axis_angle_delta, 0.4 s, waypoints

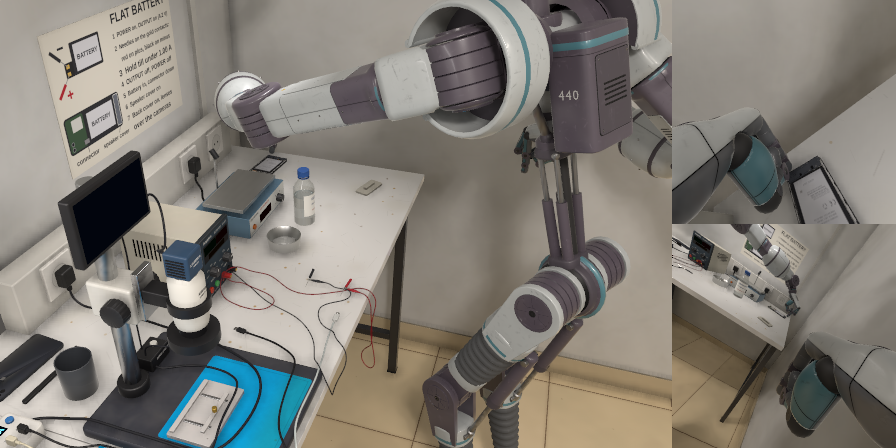R 255 -387 76, 23 13 -97, 84 47 26, 0, tips 29 54 100, 26 60 154, 8 54 93. L 897 25 29, 1 0 -100, -43 90 0, 0, tips 30 -54 100, 26 -58 153, 8 -55 93. Base. Camera -591 1029 872, 64 -55 -53, -65 -76 0

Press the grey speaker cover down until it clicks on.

right position: 0.0 0.0 0.0; rotation: -0.90 0.38 -0.19 0.1; thumb: 0.0 0.1 -0.1; index: -0.1 0.0 0.0; middle: 0.0 0.0 0.0
left position: -2.5 0.6 -0.3; rotation: -0.68 0.69 -0.25 0.3; thumb: 0.0 -0.1 0.1; index: 0.0 -0.2 0.1; middle: 0.0 0.0 0.0
base: 0.0 0.0 0.0
